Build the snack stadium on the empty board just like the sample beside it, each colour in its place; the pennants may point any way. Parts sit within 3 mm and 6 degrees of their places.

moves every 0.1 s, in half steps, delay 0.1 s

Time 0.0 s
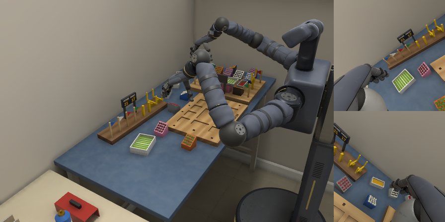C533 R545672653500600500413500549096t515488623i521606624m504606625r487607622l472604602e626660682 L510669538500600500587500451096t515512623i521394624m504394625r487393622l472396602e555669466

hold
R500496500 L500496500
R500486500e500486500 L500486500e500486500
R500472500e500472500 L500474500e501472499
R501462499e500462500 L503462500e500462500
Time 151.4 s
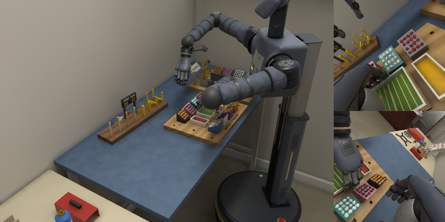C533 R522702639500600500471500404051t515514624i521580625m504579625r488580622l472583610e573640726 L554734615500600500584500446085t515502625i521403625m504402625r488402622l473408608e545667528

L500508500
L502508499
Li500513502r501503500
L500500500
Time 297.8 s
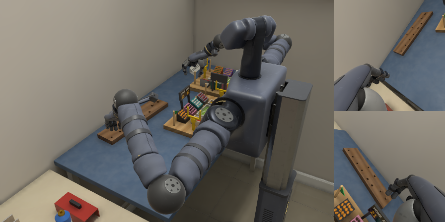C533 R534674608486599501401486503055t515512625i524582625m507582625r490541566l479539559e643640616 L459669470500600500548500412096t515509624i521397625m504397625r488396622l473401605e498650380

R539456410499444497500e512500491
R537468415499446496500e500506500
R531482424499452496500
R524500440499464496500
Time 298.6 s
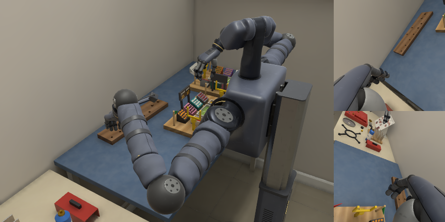C533 R544669584490599495412489454055t515512625i524582625m507582625r490541566l479539559e644641615 L459669470500600500548500412096t515509624i521397625m504397625r488396622l473401605e498650380

hold
R500500500
hold
R496494511500508500500t500510500i500492500m500492500
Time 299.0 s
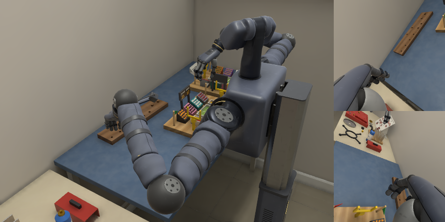C533 R544669584491599495412489454055t515512625i524582625m507582625r490541566l479539559e644641615 L459669470500600500548500412096t515509624i521397625m504397625r488396622l473401605e498650380

R484486533500520500500t500513500i500488500m500488500
R473492558500534500500t500513500i500488500m500488500
R463510578500546500500t501502500i500499500m500499500
R458528587500554500500t501505499i500498500m500498500r500500498l500501498
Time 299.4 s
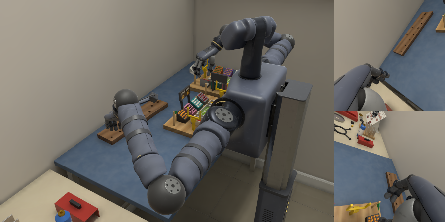C533 R540668593490599497405489471031t515524625i524570625m507571625r490541566l479539559e642642617 L459669470500600500548500412096t515509624i521397625m504397625r488396622l473401605e498650380

R457540589502556501500t500500499r500499500l500501500
R457548589502556501500t500505499i500495500m500496500r500500499l500500499
R457554589502554501500t500501500i500497500r500500501l500499501
R458564587502552501500i500499500
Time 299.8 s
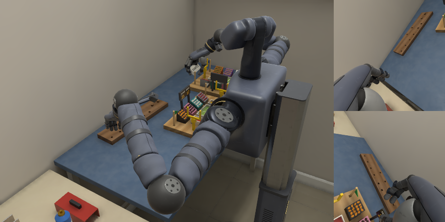C533 R529678615490599501402490517026t515527624i524568625m507569625r490540565l479539559e636649621 L459669470500600500548500412096t515509624i521397625m504397625r488396622l473401605e498650380

R460572581502552501500t500504499i500498499m500498499r500500498l500500498
R464576572501546503500t500501500i500498500m500499500r499500500l501500500
R471580558502536501500t500503499i500497499m500498499r500500498l500501499
R479574539502526501500t500502500i500498500r500501498l500501498
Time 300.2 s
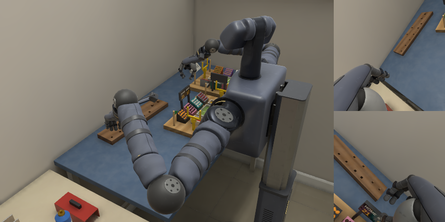C533 R522692630490599504412489546023t515529623i524566625m507568625r490540565l479539558e628660624 L459669470500600500548500412096t515509624i521397625m504397625r488396622l473401605e498650380

R490564522502516501500t500497501i500502501m500500501r500500502l500500501
R497546509i500503501r500500502
R499520502i500502500
Rr500500501
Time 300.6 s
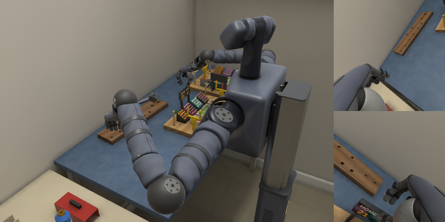C533 R520704635491599506417489555025t515527624i524567626m507567626r490540566l479539559e626664624 L459669470500600500548500412096t515509624i521397625m504397625r488396622l473401605e498650380

hold
hold
R499512502
R501526503
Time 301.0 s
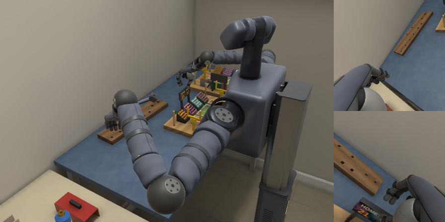C533 R520705635490599506417489554026t515526624i524567625m507567626r490540566l479539559e626664624 L459669470500600500548500412096t515509624i521397625m504397625r488396622l473401605e498650380

R502532501
R502528501
R500522500
R500518500
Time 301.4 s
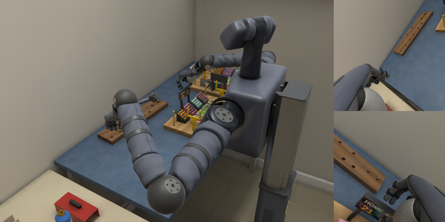C533 R520712635490599506417489554026t515526624i524567625m507567626r490540566l479539559e626665623 L459669470500600500548500412096t515509624i521397625m504397625r488396622l473401605e498650380

hold
hold
hold
Rt500506500i500496500m500494499
hold
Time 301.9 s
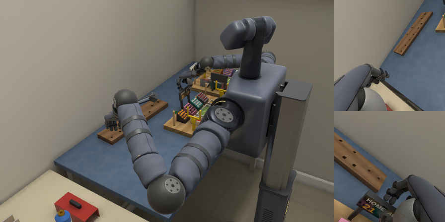C533 R520713635490599506417489554025t515527625i524567625m507566626r490540566l479539559e626666623 L459669470500600500548500412096t515509624i521397625m504397625r488396622l473401605e498650380

Ri500496500m500494500
Rt500505500i500496500m500495500
Rt500504500i500496500m500495500
Rt500505500i500496500m500495500
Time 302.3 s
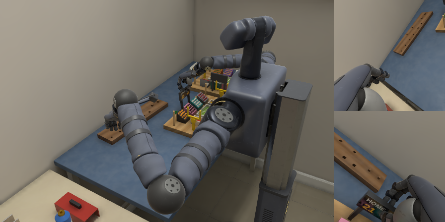C533 R520713635490599506417489554012t515533625i524561625m507559625r490540566l479539559e626666623 L459669470500600500548500412096t515509624i521397625m504397625r488396622l473401605e498650380

Rt500499500i500496500m500495500
Ri500496500m500500499
R500502500i500495500m499501499
Ri500495500
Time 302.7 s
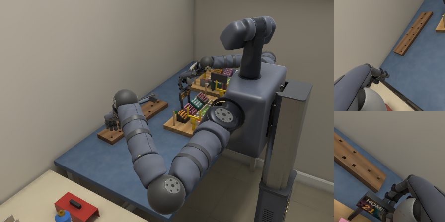C533 R520713635490599506417489554011t515531625i524556626m506558625r490540566l479539559e626666623 L459669470500600500548500412096t515509624i521397625m504397625r488396622l473401605e498650380

Rt500505499i500499500m500498500
Rt501512497i499498499m500495499r500500498l500500499
Rt501518494i498495497m500493497r500500497l501500497
Rt501517494i498492496m499493496
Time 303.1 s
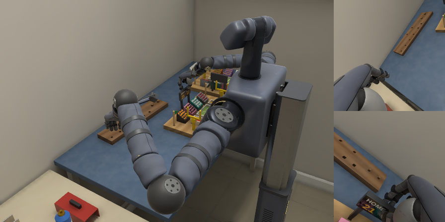C533 R520713635490599506417489554008t515534624i524557626m506557625r490540565l479539558e626666623 L459669470500600500548500412096t515509624i521397625m504397625r488396622l473401605e498650380

Ri498491496m499492496r500500497
Rr500500497l501500497
hold
Rr500500497
Rr500500497l500500498
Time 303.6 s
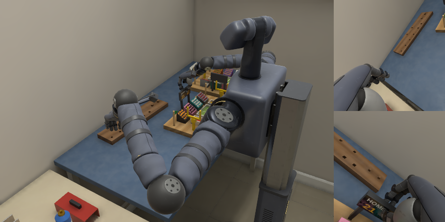C533 R520713635490599506417489554007t515534624i523557625m506557625r491540560l480539554e626666623 L459669470500600500548500412096t515509624i521397625m504397625r488396622l473401605e498650380

hold
hold
R503496499504498501500r499501498l500501499
R506494496505498504500
R506496496504500506500
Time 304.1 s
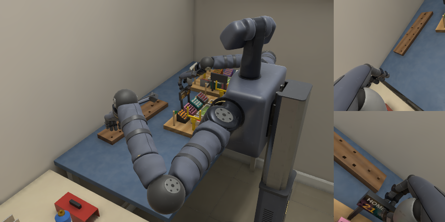C533 R521712635489599508417487553007t515534624i523557625m506557625r490541557l479540552e627665623 L459669470500600500548500412096t515509624i521397625m504397625r488396622l473401605e498650380

R506500496502500505500t502515495r500501499l500501499
R505500498502500505500
R503500497
R503502499501500503500r500502499l500501499
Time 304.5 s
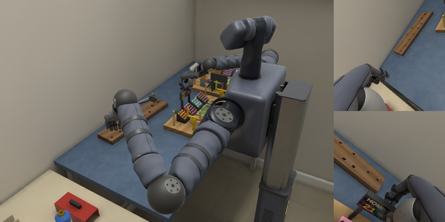C533 R522712634486599509417483553007t515534624i523557625m506557625r490541557l478541551e629663623 L459669470500600500548500412096t515509624i521397625m504397625r488396622l473401605e498650380

hold
R500502500
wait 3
Rt501513497i499493498m500493498
Rt501510497i499494498m500494498
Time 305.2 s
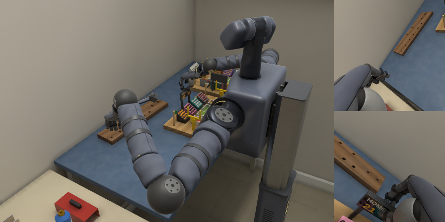C533 R522713634485598510417482553009t515533625i524557625m506557625r490543556l478542550e630663623 L459669470500600500548500412096t515509624i521397625m504397625r488396622l473401605e498650380

Rt501509498i500495499m500495498
Rt501507498i500496499m500496498
Rt500503499i500499499m500499499
Rt500499500i499501500m500501500
Rt500498500i499502500m500502500
Rt500497500i499503500m500503500
Rt500497500i500504500m500504500
Ri500504500m500504500r500500501l500500501
Rt500500499r500498504l500499503
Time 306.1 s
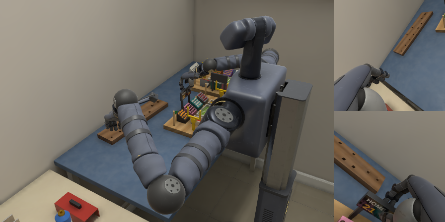C533 R522713634485598510417482553017t515530625i523561626m506562625r490543556l478542551e630663623 L459669470500600500548500412096t515509624i521397625m504397625r488396622l473401605e498650380

Rt500501500r500499503l501497504
Ri501500500r500498506l500499504
Rl500499502
Rr500500504l500500502
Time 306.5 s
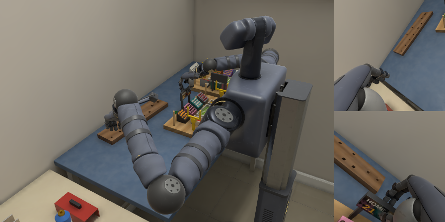C533 R522713634485598510417482553017t515530625i524563626m506563625r490541561l478540555e630663623 L459669470500600500548500412096t515509624i521397625m504397625r488396622l473401605e498650380

Rt500497500i500504500m500504500r500500503
Rt500494500i500507500m500507500l501500502
Rm500506500r500500502
Rr500500502l500500502
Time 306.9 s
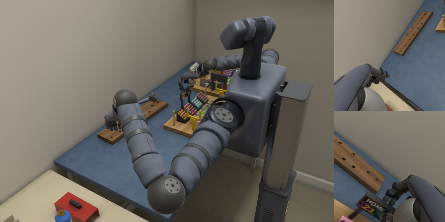C533 R522713634485598510417482553028t515526625i524568626m506569625r490541565l479540557e630663623 L459669470500600500548500412096t515509624i521397625m504397625r488396622l473401605e498650380

Rl500500502
hold
hold
Rl501500501
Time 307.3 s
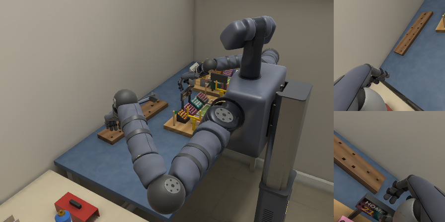C533 R522713634485598510417482553030t515525625i524569626m507569625r490541566l478539559e630663623 L459669470500600500548500412096t515509624i521397625m504397625r488396622l473401605e498650380

hold
hold
hold
R500492500
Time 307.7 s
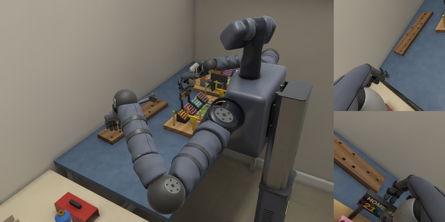C533 R522713634485598510417482553030t515525625i524569626m507569625r490541566l479539560e630663623 L459669470500600500548500412096t515509624i521397625m504397625r488396622l473401605e498650380

R500484500
R500476500
R500468500
R500460500
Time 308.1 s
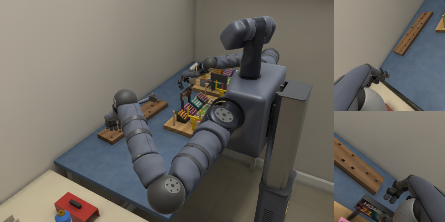C533 R522709634485598510417482553030t515525625i524569626m507569625r490541566l479539560e630661623 L459669470500600500548500412096t515509624i521397625m504397625r488396622l473401605e498650380

R501452498t500496500i500503500m500503500
R500442500t500488500i500512500m500512500
R500434500t500485500i500514500m500514500
R505426498
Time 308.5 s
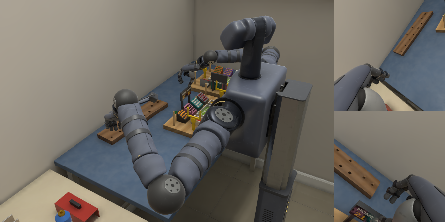C533 R522697634485598510417482553043t515518625i524576626m507576626r490541566l479539560e630659623 L459669470500600500548500412096t515509624i521397625m504397625r488396622l473401605e498650380

R510422495
R517426489m500502500
R522432485
R528444482
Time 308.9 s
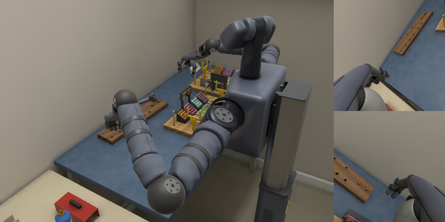C533 R525679632485598510417482553060t515509625i524584626m507584625r490541566l479539560e631654623 L459669470500600500548500412096t515509624i521397625m504397625r488396622l473401605e498650380

R530456481
R528470482
R520480486
R511492493
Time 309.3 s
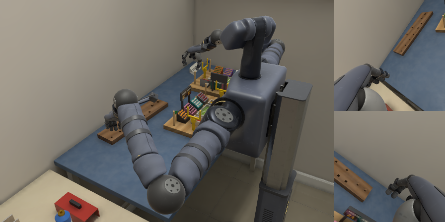C533 R531672628485598510417482553060t515509625i524584626m507584625r490541566l479539560e636648620 L459669470500600500548500412096t515509624i521397625m504397625r488396622l473401605e498650380

R503498499
hold
hold
hold
